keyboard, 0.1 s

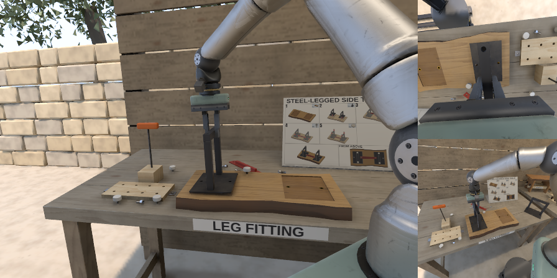R 3 163 792, 2 100 -5, -98 3 21, 20. Camera 355, -1 22 98, 100 4 0

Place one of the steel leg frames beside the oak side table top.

> d1 f1 s1 x20
